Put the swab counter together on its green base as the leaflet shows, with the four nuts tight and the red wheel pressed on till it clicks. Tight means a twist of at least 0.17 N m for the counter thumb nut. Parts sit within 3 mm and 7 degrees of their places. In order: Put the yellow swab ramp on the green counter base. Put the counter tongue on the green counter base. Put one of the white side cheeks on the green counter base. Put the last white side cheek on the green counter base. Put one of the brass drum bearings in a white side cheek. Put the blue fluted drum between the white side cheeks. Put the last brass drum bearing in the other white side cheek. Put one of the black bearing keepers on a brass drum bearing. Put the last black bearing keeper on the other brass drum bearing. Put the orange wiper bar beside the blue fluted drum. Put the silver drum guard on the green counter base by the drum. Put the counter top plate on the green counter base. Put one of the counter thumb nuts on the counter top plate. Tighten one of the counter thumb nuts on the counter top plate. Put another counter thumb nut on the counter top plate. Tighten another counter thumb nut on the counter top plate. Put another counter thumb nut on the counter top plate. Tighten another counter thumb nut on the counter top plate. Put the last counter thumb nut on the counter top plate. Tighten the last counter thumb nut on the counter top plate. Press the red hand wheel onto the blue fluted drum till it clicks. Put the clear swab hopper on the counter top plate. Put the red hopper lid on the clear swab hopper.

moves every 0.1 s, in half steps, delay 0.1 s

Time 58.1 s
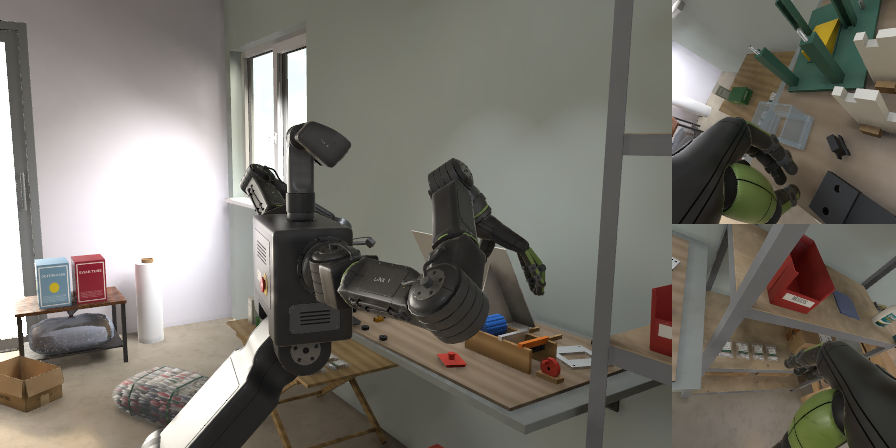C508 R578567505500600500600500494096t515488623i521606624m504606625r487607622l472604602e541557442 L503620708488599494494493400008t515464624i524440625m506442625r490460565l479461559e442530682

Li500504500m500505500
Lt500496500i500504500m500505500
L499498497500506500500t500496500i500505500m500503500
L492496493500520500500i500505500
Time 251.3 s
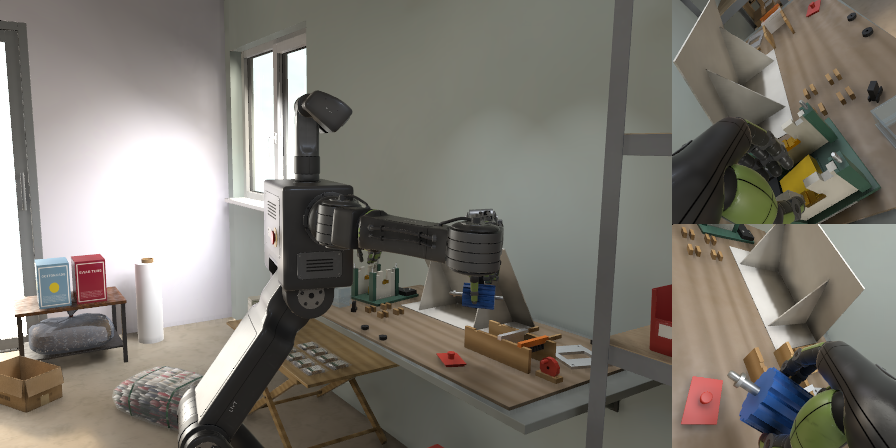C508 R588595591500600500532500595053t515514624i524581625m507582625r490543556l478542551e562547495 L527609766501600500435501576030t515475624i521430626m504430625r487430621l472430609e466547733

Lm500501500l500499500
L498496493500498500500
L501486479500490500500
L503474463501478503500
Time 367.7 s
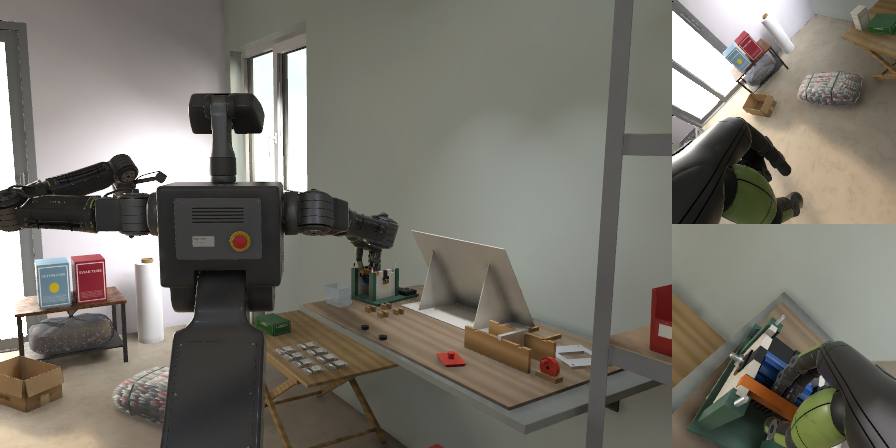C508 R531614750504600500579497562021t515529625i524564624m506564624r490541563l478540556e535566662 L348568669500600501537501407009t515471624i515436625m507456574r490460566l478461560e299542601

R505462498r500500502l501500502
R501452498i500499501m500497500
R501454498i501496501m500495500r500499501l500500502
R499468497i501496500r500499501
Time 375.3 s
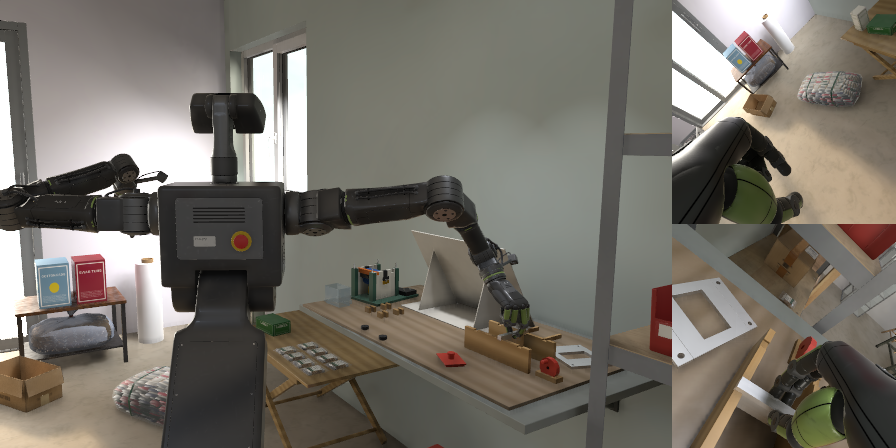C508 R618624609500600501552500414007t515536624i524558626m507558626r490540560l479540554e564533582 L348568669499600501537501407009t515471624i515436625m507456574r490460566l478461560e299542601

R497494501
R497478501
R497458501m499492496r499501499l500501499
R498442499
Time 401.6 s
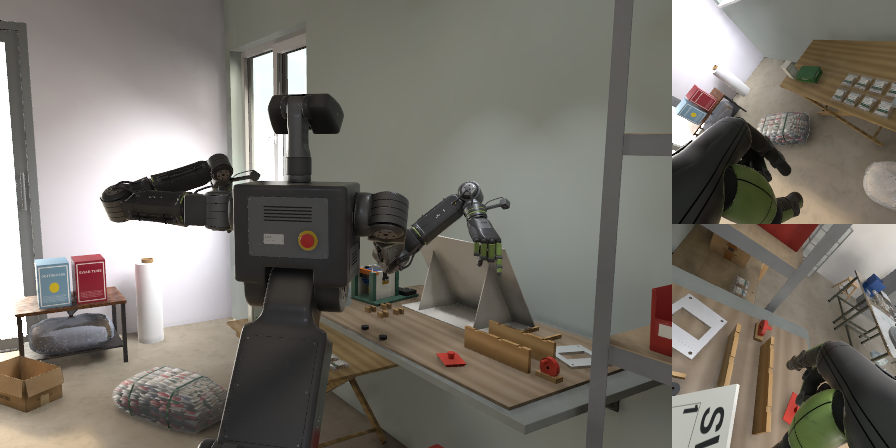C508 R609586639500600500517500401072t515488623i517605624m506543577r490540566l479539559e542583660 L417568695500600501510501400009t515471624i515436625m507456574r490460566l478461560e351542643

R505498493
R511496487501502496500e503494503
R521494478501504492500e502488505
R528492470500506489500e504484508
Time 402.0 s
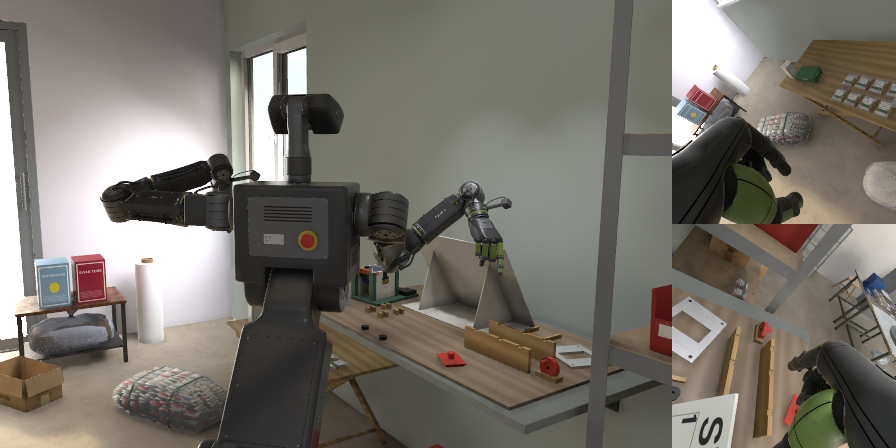C508 R610586637502600500516500401072t515488623i515605624m506544574r490540566l479539559e542582660 L417568695500600501510501400009t515471624i515436625m507456574r490460566l478461560e351542643

R534492459498510487500e507480509
R539492450499510485500e511476510
R543492441500512483500e510470512
R543494433499512480500e510464514
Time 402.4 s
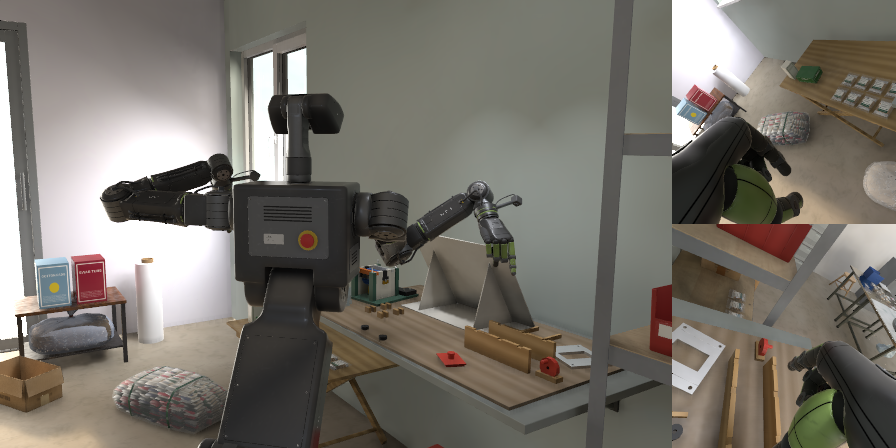C508 R618584628512599499509498400072t515488623i515605624m506544574r490540566l479539559e544578662 L417568695500600501510501400009t515471624i515436625m507456574r490460566l478461560e351542643

R544496426497514480500e510462514
R539500421495514479500e512458513
R534504417493514478500e512454513
R530508417491514478500e510452512
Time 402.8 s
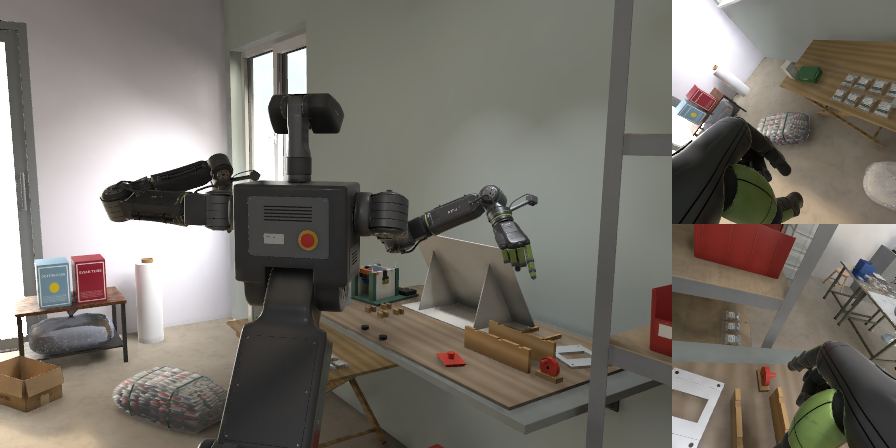C508 R627584612525597495498495400072t515488623i515605624m506544574r490540566l479539559e547569665 L417568695500600501510501400009t515471624i515436625m507456574r490460566l478461560e351542643

R523514419490512480500e511448510
R515520423492508482500e512446509
R511526429492506482500e510446508
R505530440491502484500e508440507
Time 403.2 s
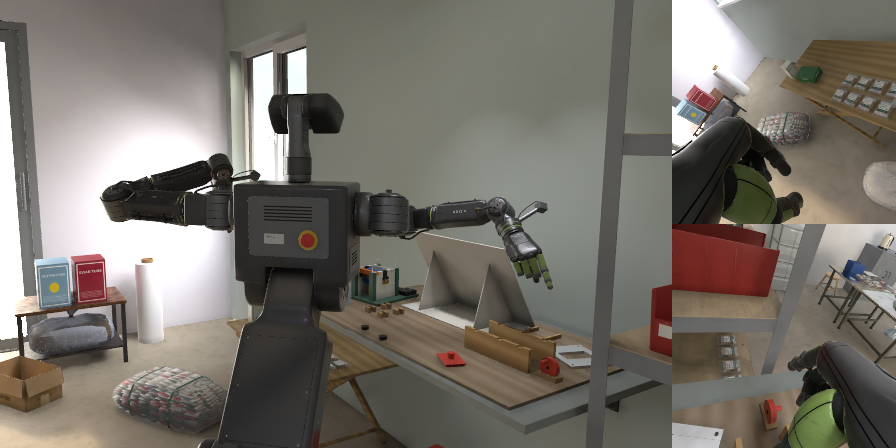C508 R631588595537592487490490401072t515488623i515605624m506544574r490540566l479539559e550558667 L417568695500600501510501400009t515471624i515436625m507456574r490460566l478461560e351542643

R498532453491498484500e510440502
R493534466492494487500e506444502
R492536482494490487500e504442499
R491536497498488487500e508440495
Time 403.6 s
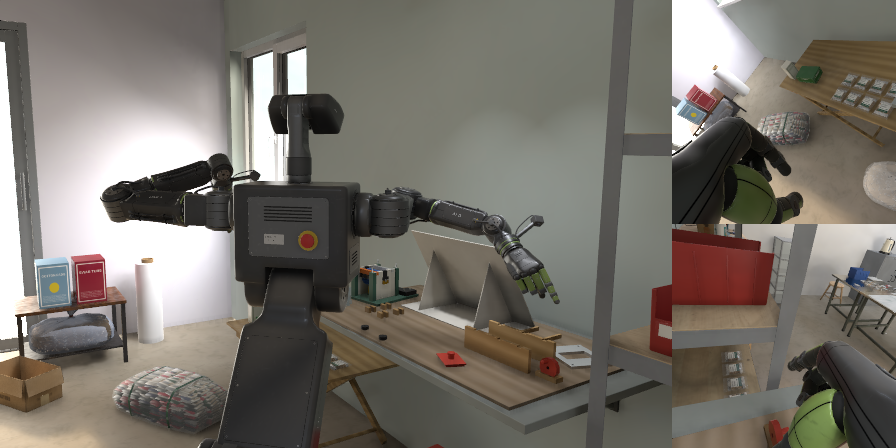C508 R631595586547587482491484402072t515488623i515605624m506544574r490540566l479539559e552545668 L417568695500600501510501400009t515471624i515436625m507456574r490460566l478461560e351542643

R490536511500484487500e504444495
R487532523502482488500e503448492
R488528534506480489500
R487524542508478490500
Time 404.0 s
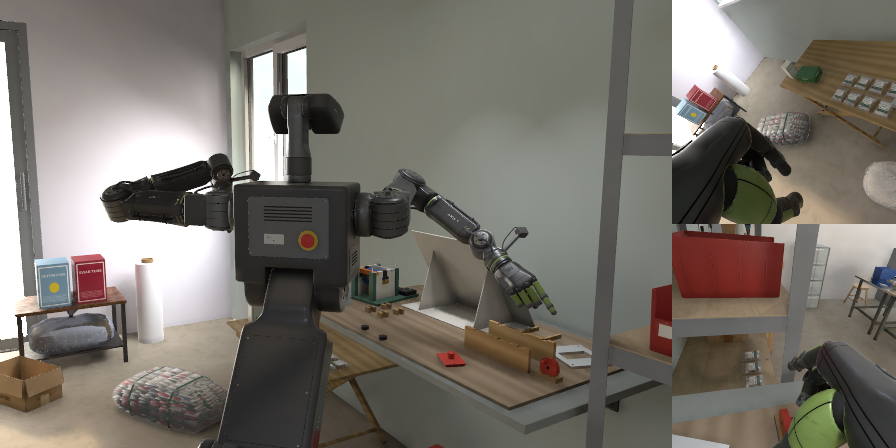C508 R629603590556582489502485401072t515488623i515605624m506544574r490540566l479539559e554533667 L417568695500600501510501400009t515471624i515436625m507456574r490460566l478461560e351542643

R485520548510478491500
R485514552512478491500e503454486
R488510551512478491500
R487506548512480491500
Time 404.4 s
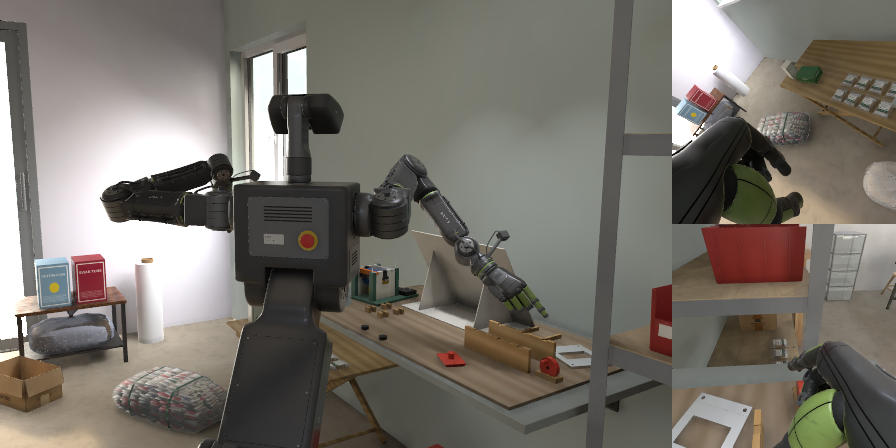C508 R626607601562578504517491402072t515488623i515605624m506544574r490540566l479539559e554523664 L417568695500600501510501400009t515471624i515436625m507456574r490460566l478461560e351542643

R488504545512484491500
R489502536511488493500
R492500529508490496500
R495498519505492498500e507482492
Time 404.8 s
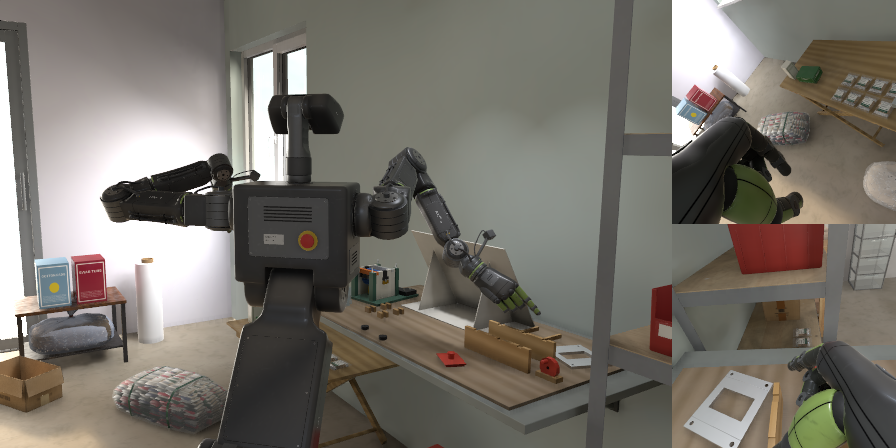C508 R623608611565574517527497404072t515488623i515605624m506544574r490540566l479539559e553518663 L417568695500600501510501400009t515471624i515436625m507456574r490460566l478461560e351542643

R499498508e509486493
R500500500e506494496
R501500498502500501500
hold
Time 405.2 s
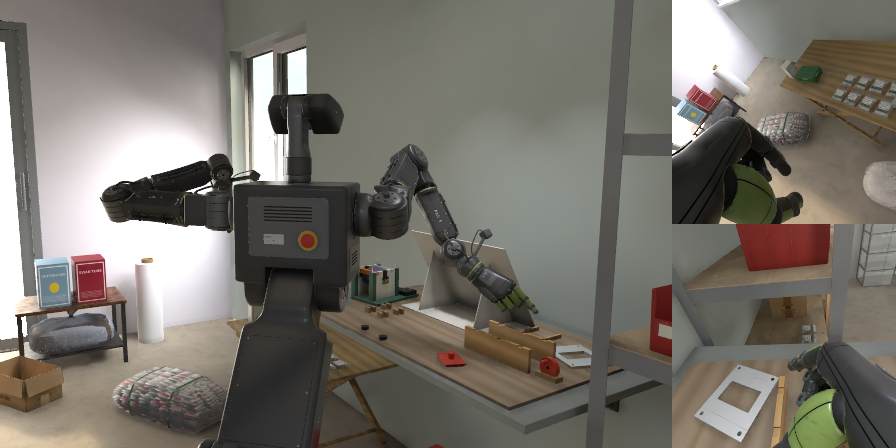C508 R623608613565573519530498405072t515488623i515605624m506544574r490540566l479539559e554515662 L417568695500600501510501400009t515471624i515436625m507456574r490460566l478461560e351542643

hold
R501500496
R503502492497500501500
R504506482492502504500
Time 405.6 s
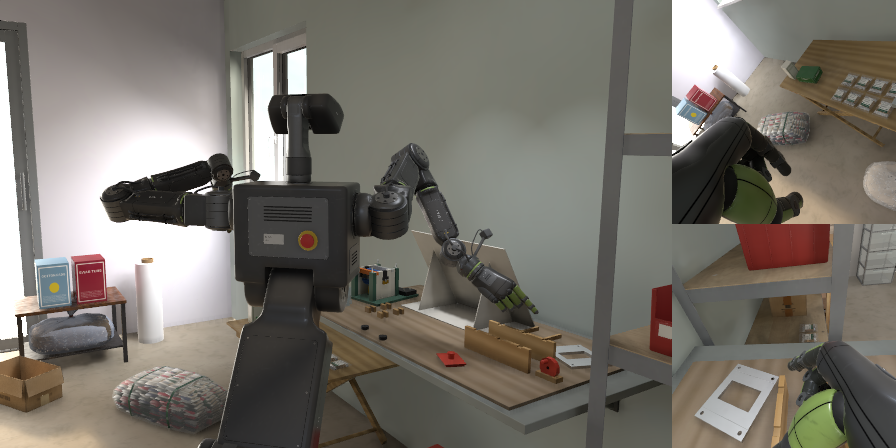C508 R623608613565573520530499405072t515488623i515605624m506544574r490540566l479539559e555515661 L417568695500600501510501400009t515471624i515436625m507456574r490460566l478461560e351542643

R507510469487506508500
R511514457483508513500
R513518447479510518500
R513522439477512522500e516544510
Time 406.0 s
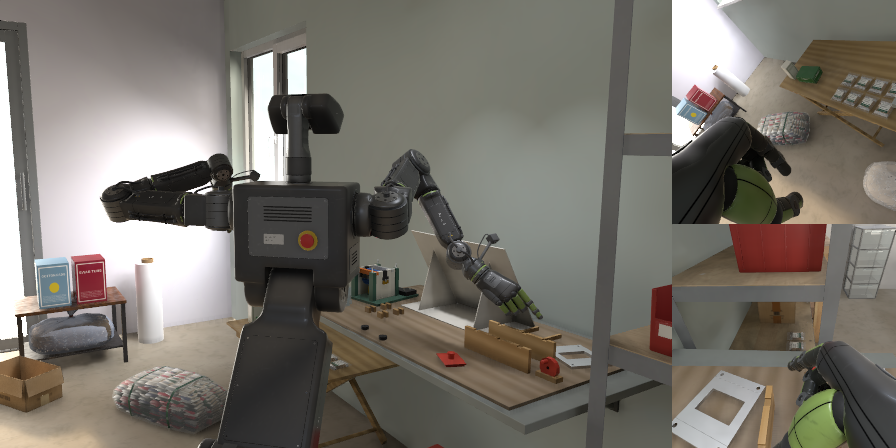C508 R624610605560579509526491404072t515488623i515605624m506544574r490540566l479539559e556519663 L417568695500600501510501400009t515471624i515436625m507456574r490460566l478461560e351542643

R515522435476512525500e521548507
R516522431477510530500e523558506
R517520434478508532500e522572504
R520518437481506536500e520578503
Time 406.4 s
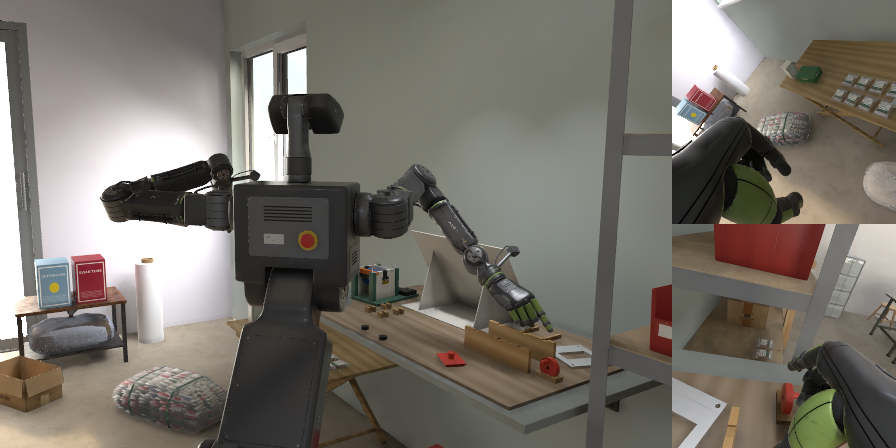C508 R626615591543590491522480405072t515488623i515605624m506544574r490540566l479539559e561530664 L417568695500600501510501400009t515471624i515436625m507456574r490460566l478461560e351542643

R526516446485500537500e525582496
R532514458490492539500e525586490
R535510468494484540500e522588487
R540506483498474542500e522586480
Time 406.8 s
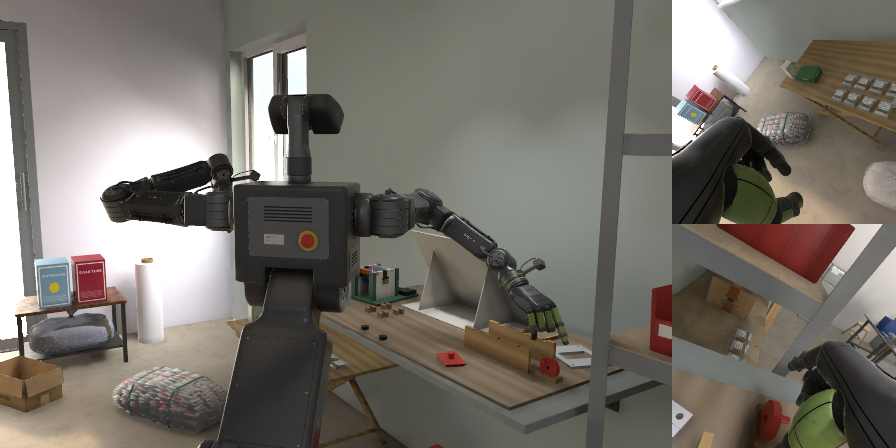C508 R631619581518597483530478407072t515488623i515605624m506544574r490540566l479539559e566547663 L417568695500600501510501400009t515471624i515436625m507456574r490460566l478461560e351542643

R544504497500466540500e522582474
R545500512502456541500e522580468
R543498522502448543500e519578464
R538498531501442545500e518574462
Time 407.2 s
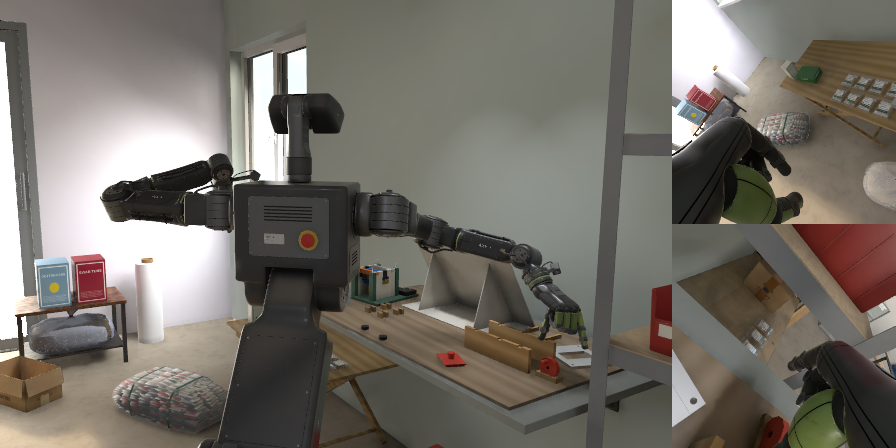C508 R640619581492598484559492420072t515488623i515605624m506544574r490540566l479539559e570565658 L417568695500600501510501400009t515471624i515436625m507456574r490460566l478461560e351542643

R530500536501438545500e515570459
R521500542499434544500e514566456
R511502540499434544500e512558455
R501504539497436544500e511550457
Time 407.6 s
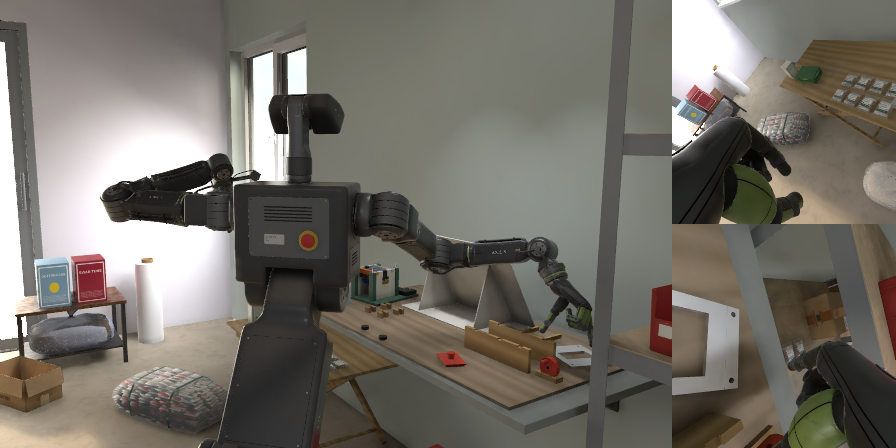C508 R646619589470592474588516455072t515488623i515605624m506544574r490540566l479539559e573580649 L417568695500600501510501400009t515471624i515436625m507456574r490460566l478461560e351542643

R494506534498438542500e509544458
R490508528497444539500e507538462
R486506521498452535500e508530467
R486506516497460531500e506524470
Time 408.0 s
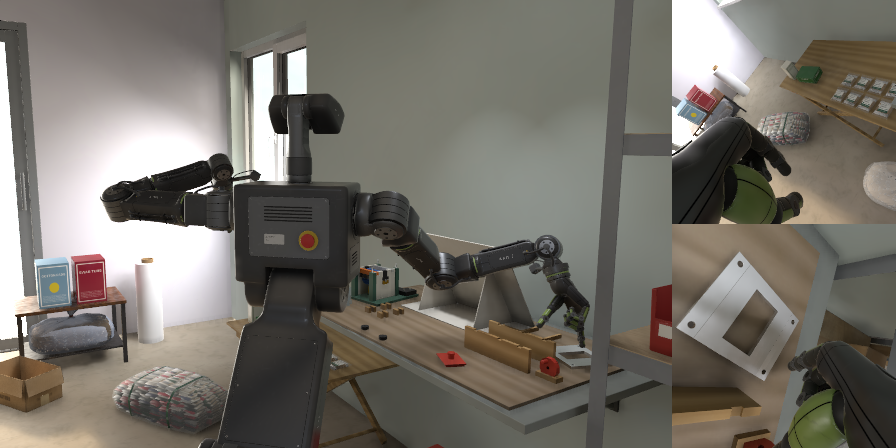C508 R645620596459580455590543494072t515488623i515605624m506544574r490540566l479539559e575590640 L417568695500600501510501400009t515471624i515436625m507456574r490460566l478461560e351542643

R487506512498470525500e504518476
R489504507500478519500e504512482
R493502502500486511500e503508491
hold
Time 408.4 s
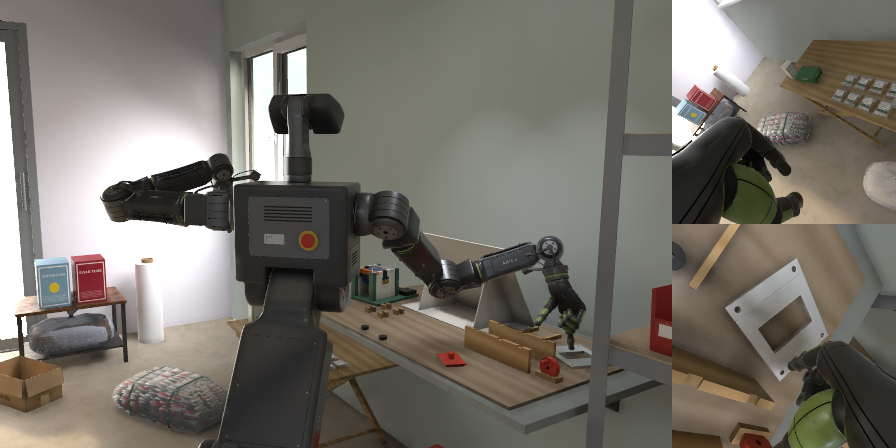C508 R642621598457572445580558513072t515488623i515605624m506544574r490540566l479539559e576595635 L417568695500600501510501400009t515471624i515436625m507456574r490460566l478461560e351542643

R498498499
hold
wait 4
R497498501
hold
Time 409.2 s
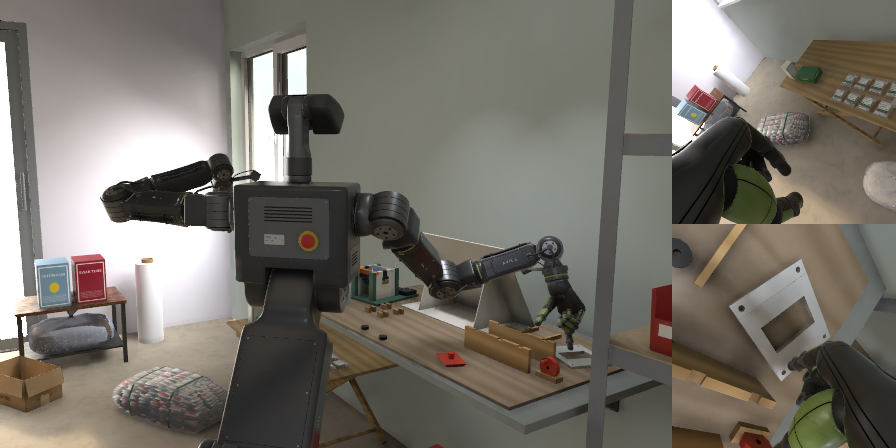C508 R642621598457571445580558513072t515488623i515605624m506544574r490540566l479539559e576595635 L417568695500600501510501400009t515471624i515436625m507456574r490460566l478461560e351542643

hold
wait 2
R503500499
R511500498501502496500e507504488
R522498499505506491500e510508478
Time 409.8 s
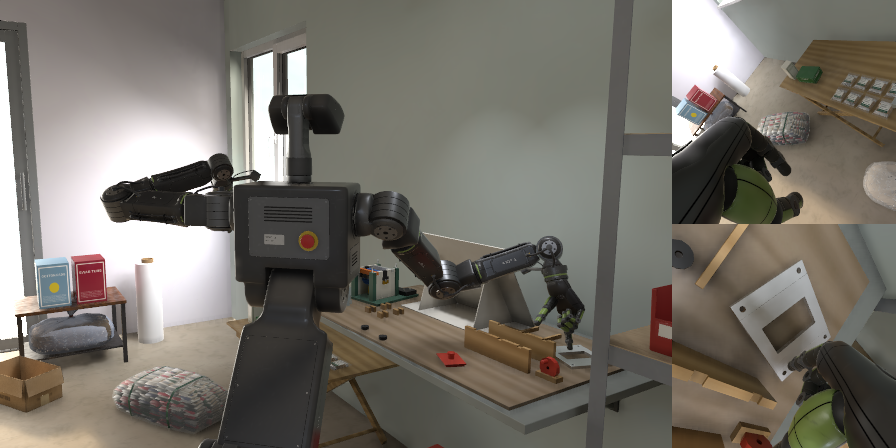C508 R642621599457571445580558513072t515488623i515605624m506544574r490540566l479539559e576595635 L417568695500600501510501400009t515471624i515436625m507456574r490460566l478461560e351542643

R532498501507508486500e515510471
R540498502508510484500e519510464
R546498502511512483500e523510455
R552496504514512479500e527510448
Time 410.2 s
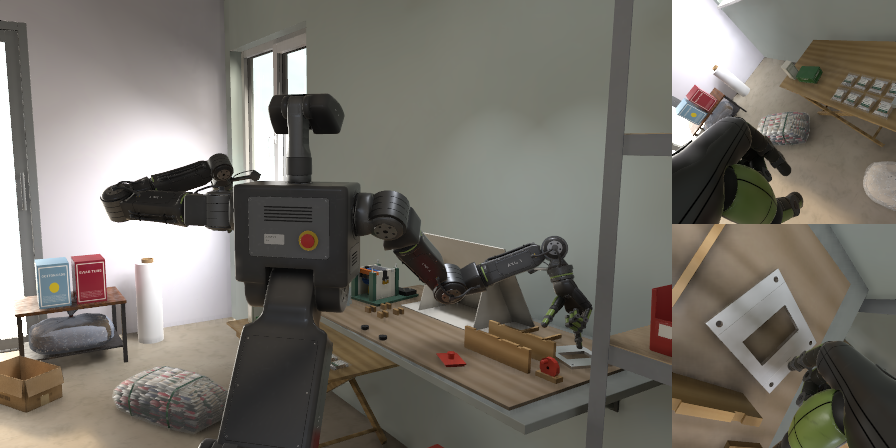C508 R649621599461577450586551511072t515488623i515605624m506544574r490540566l479539559e579597629 L417568695500600501510501400009t515471624i515436625m507456574r490460566l478461560e351542643

R555496507516514478500e527510442
R554496511519514481500e530508434
R551494512521516484500e532502429
R546494514522518487500e532498424
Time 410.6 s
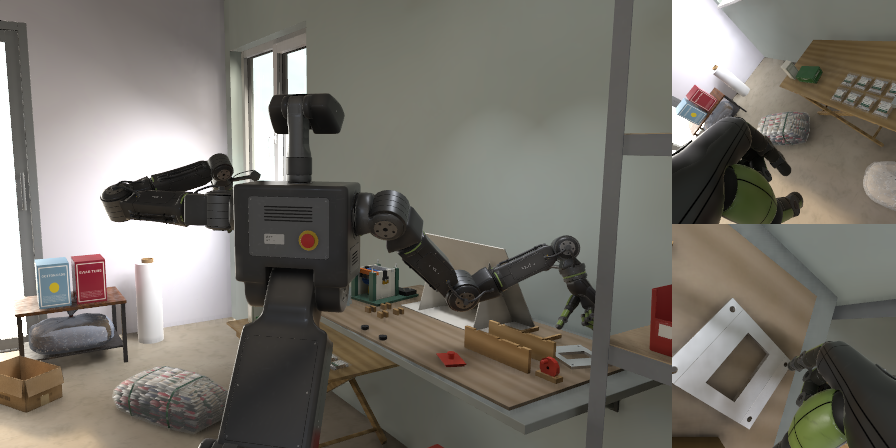C508 R660621602468587462593537507072t515488623i515605624m506544574r490540566l479539559e585599617 L417568694500600501510501400009t515471624i515436625m507456574r490460566l478461560e351542643

R540496514523520489500e533492420
R531500513523520495500e531486420
R523500513523524500500e532476422
R514502509521526506500e532470424
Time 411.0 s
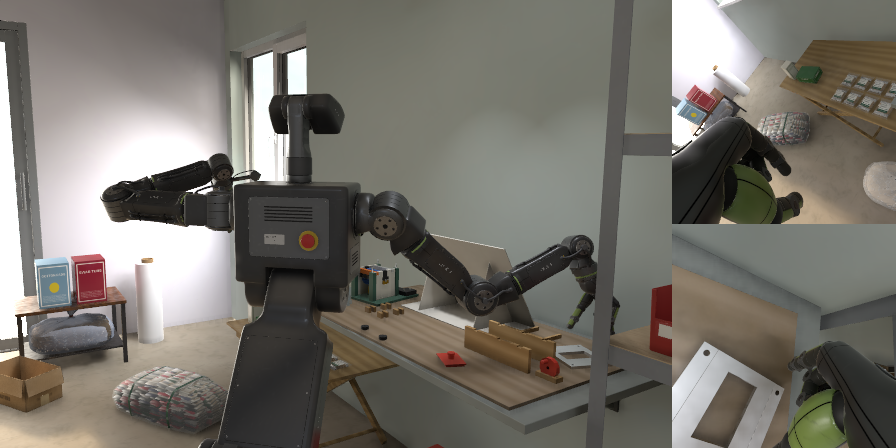C508 R669621606471593480595530500072t515488623i515605624m506544574r490540566l479539559e592597600 L417568694500600501510501400009t515471624i515436625m507456574r490460566l478461560e351542643

R507502505520530509500e530462428
R500504500518534515500e528456434
R495500496515538516500e528452440
R490500492510540519500e525450447
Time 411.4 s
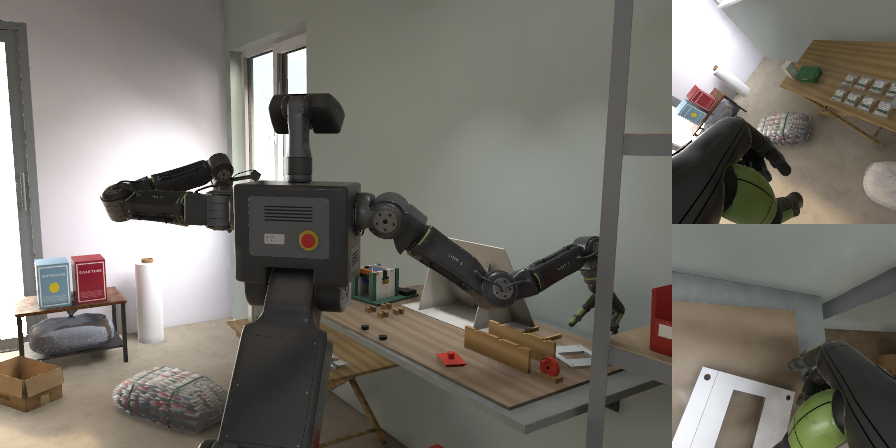C508 R671622608462593500591537484072t515488623i515605624m506544574r490540566l479539559e598589585 L417568694500600501510501400009t515471624i515436625m507456574r490460566l478461560e351542643

R489496490508542520500e522448457
R490494488506542519500e521446465
R490492486502542518500e518446473
R490490486499542515500e516452480
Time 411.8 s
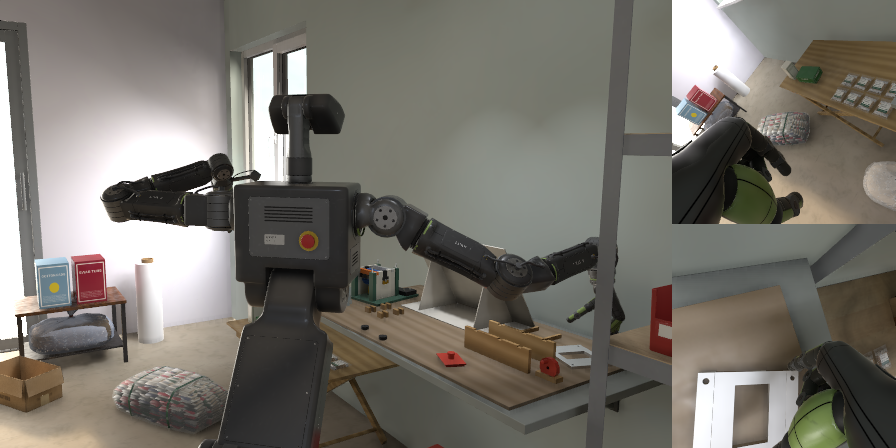C508 R669622607452586518577551461072t515488623i515605624m506544574r490540566l479539559e603578575 L417568694500600501510501400009t515471624i515436625m507456574r490460566l478461560e351542643

R492488487499540515500e511458487
R494488487498536512500e512460490
R495488490497530509500e509466493
R495488492497524508500e508472496
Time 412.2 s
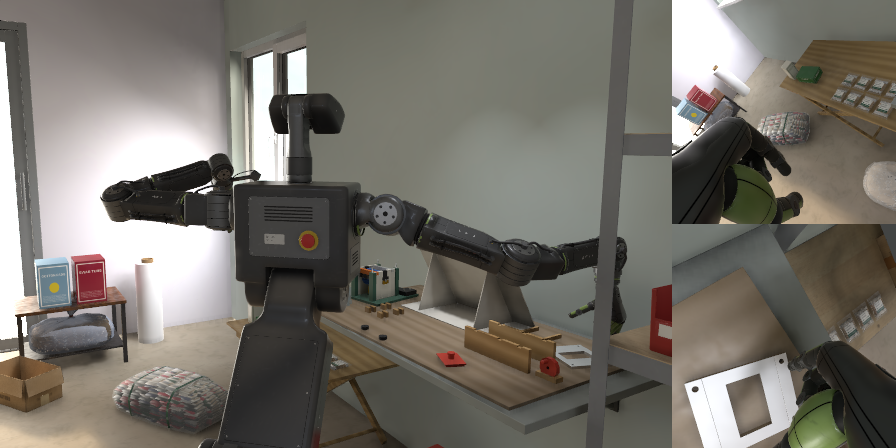C508 R667620605451581532557557441072t515488623i515605624m506544574r490540566l479539559e606568572 L417568694500600501510501401009t515471624i515436625m507456574r490460566l478461560e351542643

R496490494498520506500e505478498
R497492497499514504500e504486499
Re504494501
R498496499500502500500
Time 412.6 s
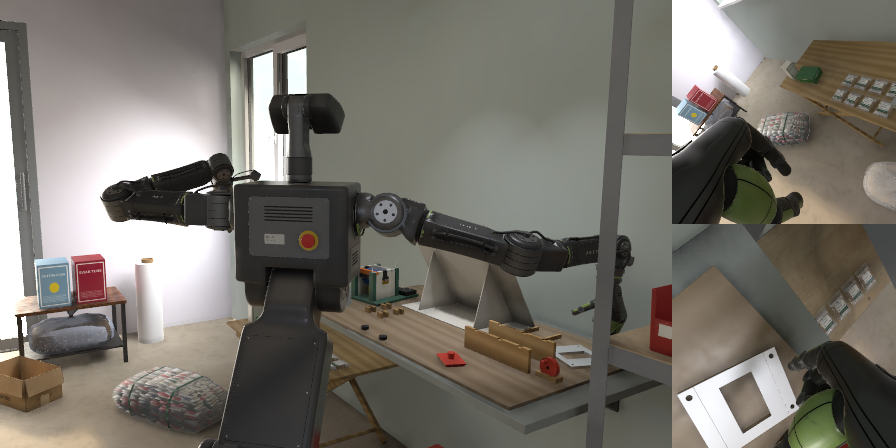C508 R667619603453580538544559432072t515488623i515605624m506544574r490540566l479539559e607564571 L417568694500600501510501400009t515471624i515436625m507456574r490460566l478461560e351542643

hold
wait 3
R497496501
R497496503
hold
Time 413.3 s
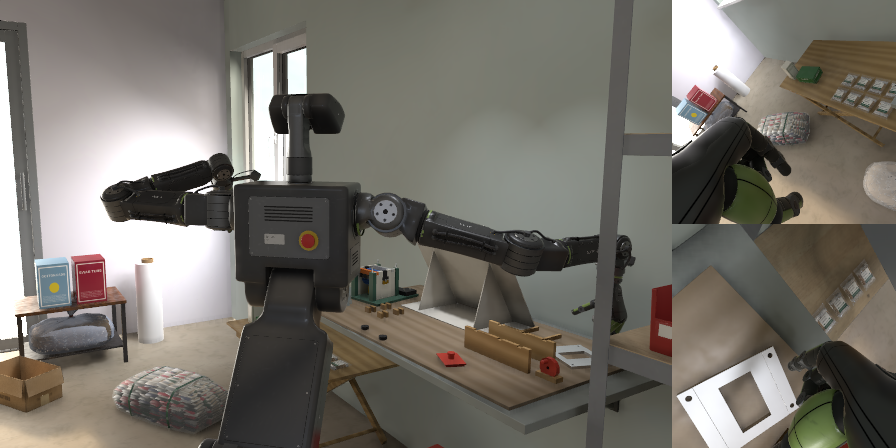C508 R667618603453579538544559432072t515488623i515605624m506544574r490540566l479539559e607564571 L417568694500600501510501400009t515471624i515436625m507456574r490460566l478461560e351542643

hold
hold
hold
R496498505496502501500
R494500511492506499500
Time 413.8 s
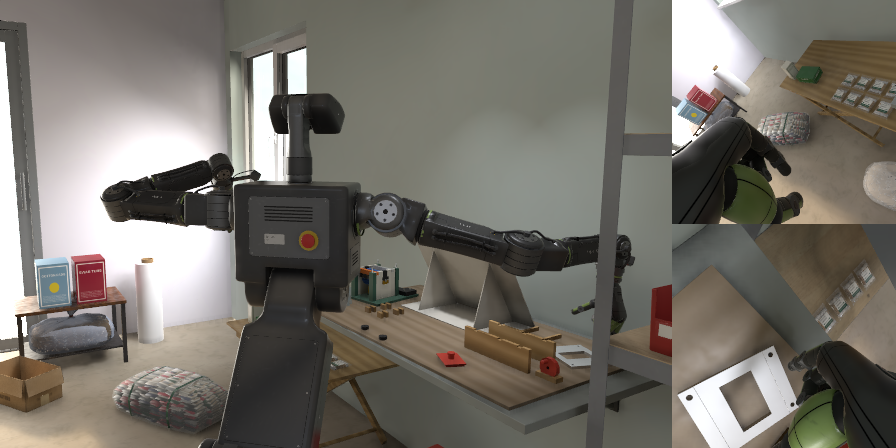C508 R666619604453580538544559432072t515488623i515605624m506544574r490540566l479539559e607564571 L417568694500600501510501400009t515471624i515436625m507456574r490460566l478461560e351542643

R494500517490508498500
R490502522486512497500
R489502526482516496500
R487504525479516494500
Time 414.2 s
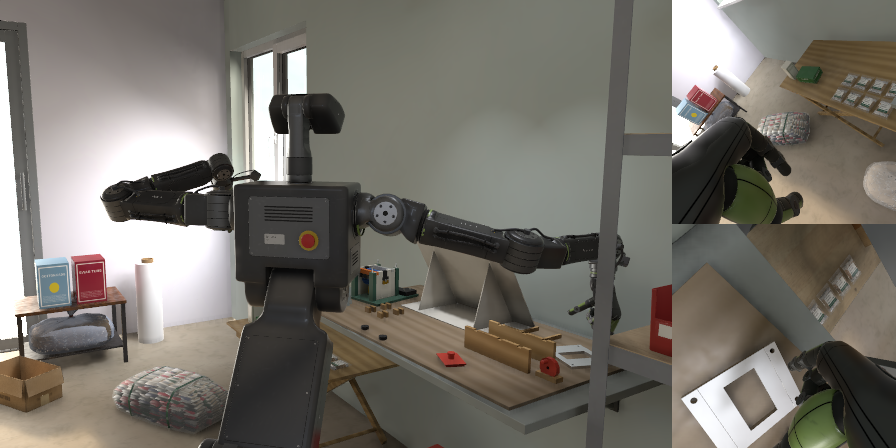C508 R665620607457584534539551423072t515488623i515605624m506544574r490540566l479539559e608563573 L417568694499600501510501401009t515471624i515436625m507456574r490460566l478461560e351542643

R487504525477518492500
R487502525477520487500e505496517
R486500521476522485500e505490515
R488498517474522482500e505490517
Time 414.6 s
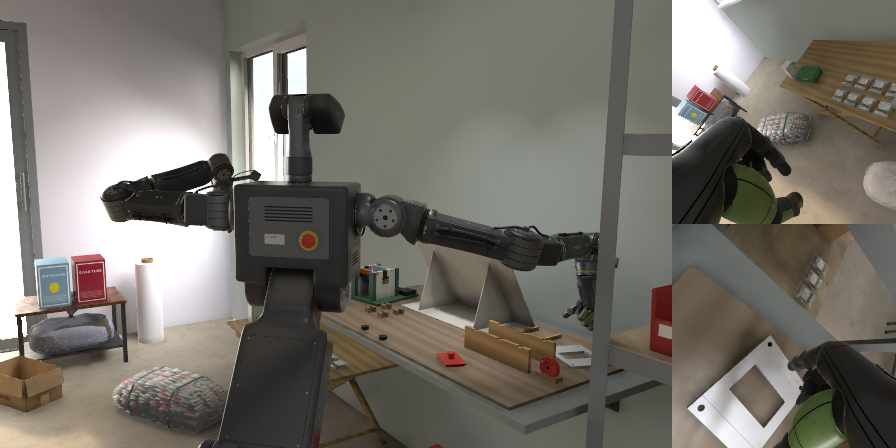C508 R663621612468592524530534411072t515488623i515605624m506544574r490540566l479539559e609562577 L417568694499600501510501400009t515471624i515436625m507456574r490460566l478461560e351542643

R489496513475522480500e505490517
R490496509478520479500e505490515
R490494503480518480500e503492510
R493494502481516481500e501492509
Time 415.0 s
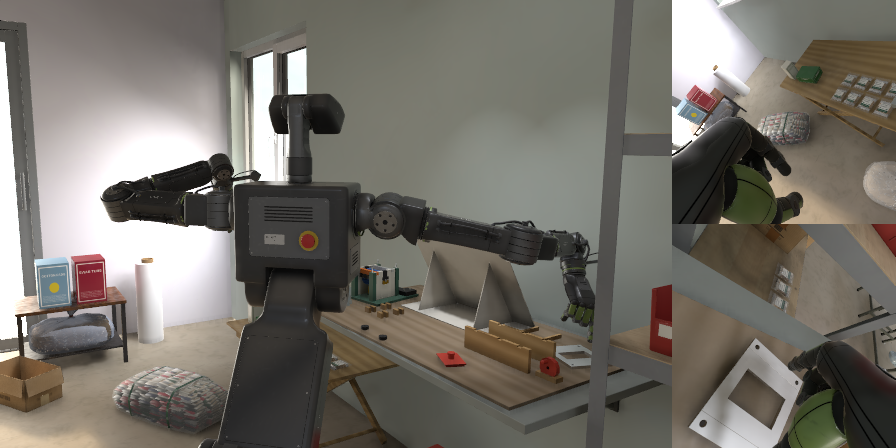C508 R662621613485598511519514403072t515488623i515605624m506544574r490540566l479539559e610560580 L417568694499600501510501400009t515471624i515436625m507456574r490460566l478461560e351542643

R494494500485514482500
R494494498488512485500e502492505
R495496496493508491500
R498496499496504494500
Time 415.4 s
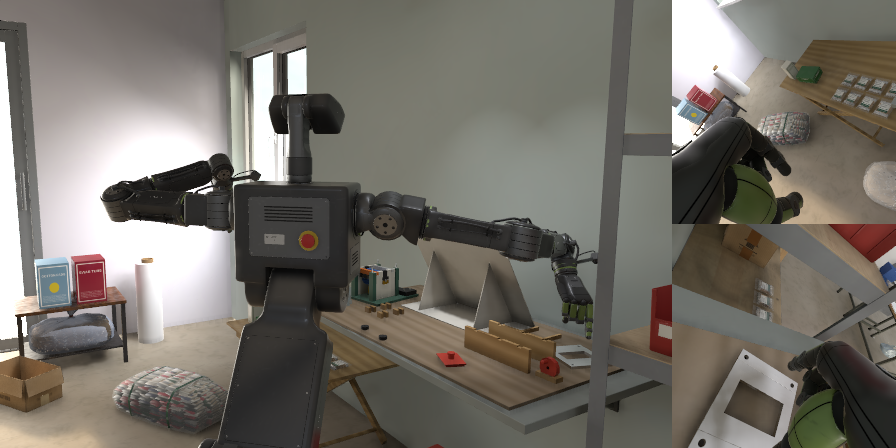C508 R662621612498600501510502400072t515488623i515605624m506544574r490540566l479539559e610559582 L417568694499600501510501400009t515471624i515436625m507456574r490460566l478461560e351542643

R498496499497502497500
hold
R498498499
hold
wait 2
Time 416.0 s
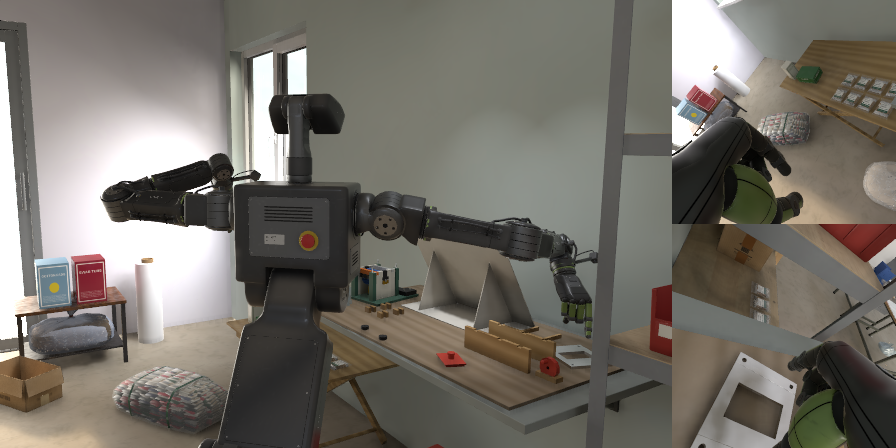C508 R662620612500600500509500400072t515488623i515605624m506544574r490540566l479539559e610559582 L417568694500600501510501400009t515471624i515436625m507456574r490460566l478461560e351542643

Rt500509501i500491501
Rt500512501i500489501
Rt500514501i500487501
Rt500511497i500487491
Rt500511491i500486486
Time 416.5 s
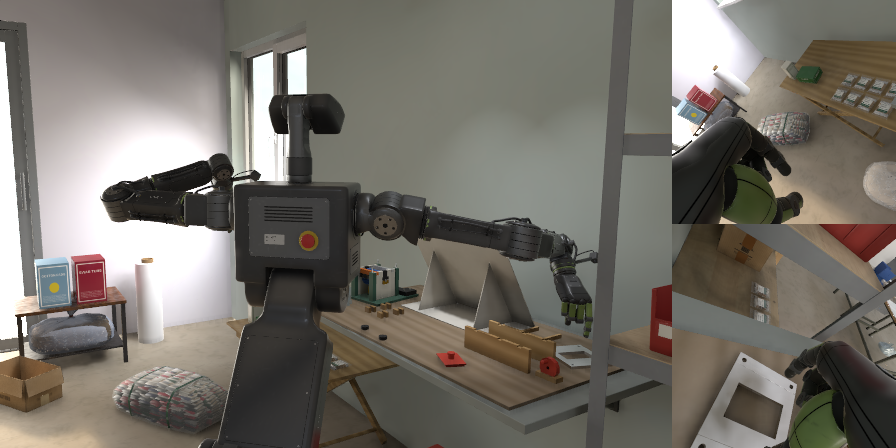C508 R662620612500600500509500400052t515501624i515592625m506544574r490540566l479539559e610559582 L417568694500600501510501400009t515471624i515436625m507456574r490460566l478461560e351542643

Rt500510487i500495492
Rt500502495i500497493
Rt500503493
Rt500503498i500496497
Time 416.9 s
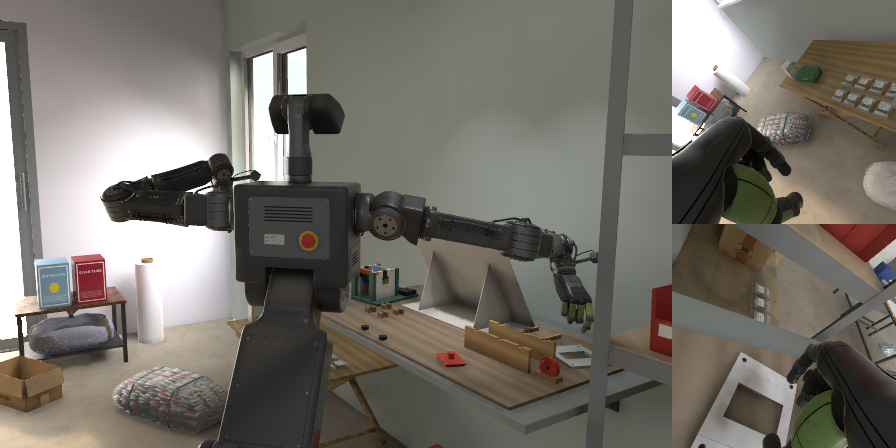C508 R662620612500600500509500400037t516511614i516581613m506544574r490540566l479539559e610559582 L417568694500600501510501400009t515471624i515436625m507456574r490460566l478461560e351542643

Rt500502496i500500498
Rt500501497i500501499
Rt500500498
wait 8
R497502503
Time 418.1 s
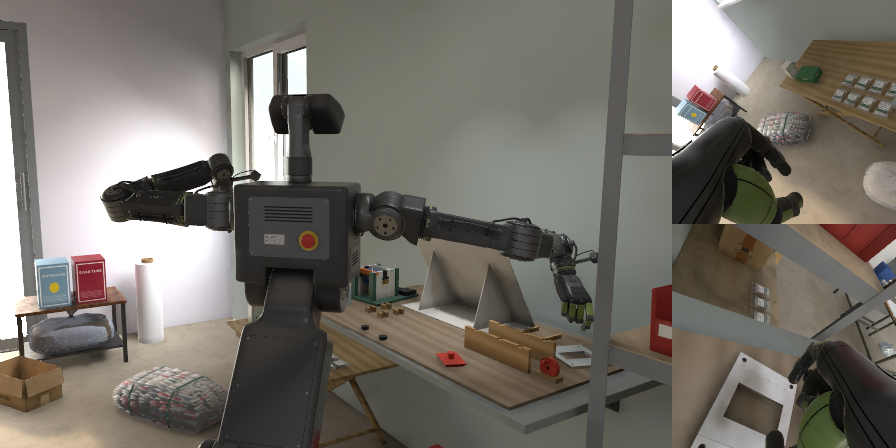C508 R662620612500600500509500400034t516514609i516580610m506544574r490540566l479539559e610559582 L417568694500600501510501400009t515471624i515436625m507456574r490460566l478461560e351542643

R495514515500496500500
R491528526500492500500
R488538534501488498500
R488544534501488498500
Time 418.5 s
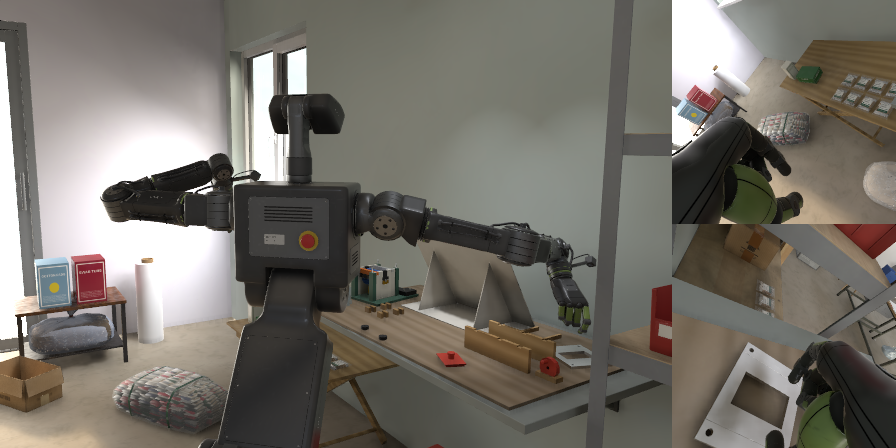C508 R660625616499600500512500401034t516514609i516580610m506544574r490540566l479539559e610562584 L417568694500600501510501400009t515471624i515436625m507456574r490460566l478461560e351542643

R491548526500492500500
R495546515500494500500
R496542505
R498534499501500498500
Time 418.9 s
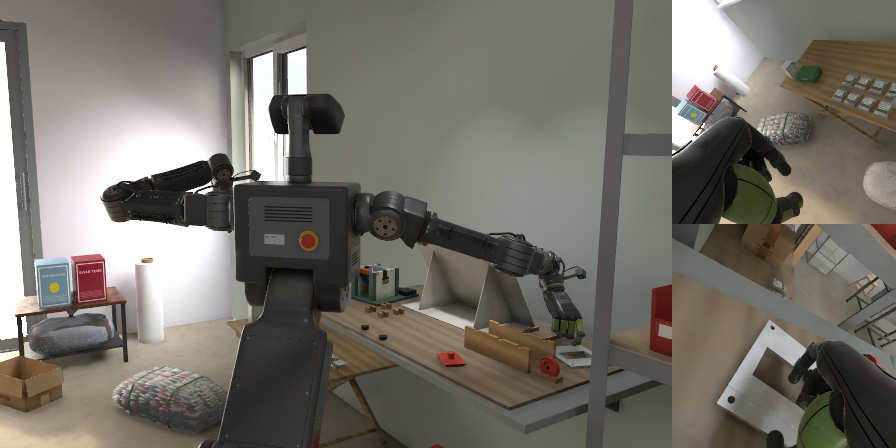C508 R659635621500600500518500402034t516513609i516580610m506544574r490540566l479539559e608569589 L417568695500600501510501400009t515471624i515436625m507456574r490460566l478461560e351542643

R496526499
R498516499
hold
hold
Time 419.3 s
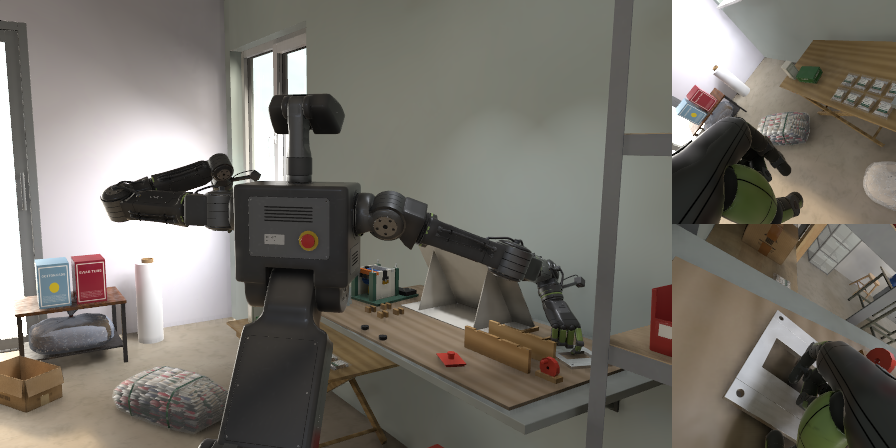C508 R659641621500600500518500402034t516513609i516580610m506544574r490540566l479539559e607572590 L417568694500600501510501400009t515471624i515436625m507456574r490460566l478461560e351542643

hold
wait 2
R499498497
hold
hold
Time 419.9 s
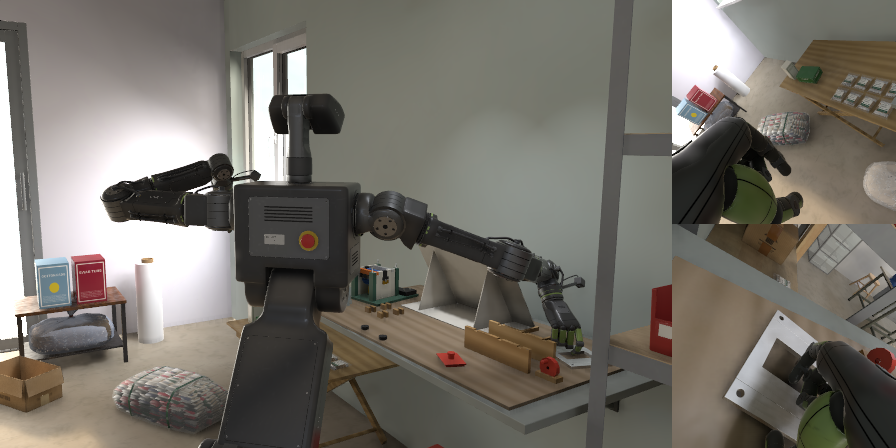C508 R659641621500600500518500402034t516513609i516580610m506544574r490540566l479539559e607572590 L417568694500600501510501400009t515471624i515436625m507456574r490460566l478461560e351542643

R500498500
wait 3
R498500499
R498504499
R498504499t500502497i500498497
R498504499t500502500i500497500
